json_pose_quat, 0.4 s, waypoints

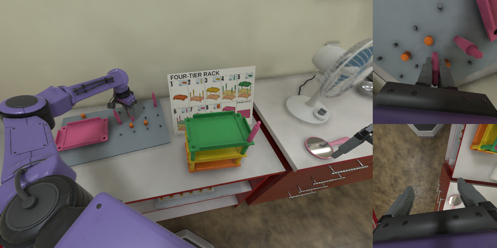R 401 -233 372, 0 0 -100, 56 83 0, 94. L 503 551 73, 0 0 -100, 6 100 0, 17. Base. Head 27 51. Camera 118 34 693, 56 28 -78, 45 -89 0
{"right": {"position": [0.401, -0.233, 0.372], "rotation": [0.001, -0.295, -0.956, 0.000], "gripper": 0.094}, "left": {"position": [0.503, 0.551, 0.073], "rotation": [0.001, 0.028, 1.000, 0.001], "gripper": 0.017}, "base": [0.000, 0.000, 0.000], "head": [0.465, 0.891]}

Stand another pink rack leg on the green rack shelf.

{"right": {"position": [0.400, -0.233, 0.372]}, "left": {"position": [0.511, 0.509, 0.142], "gripper": 0.000}}
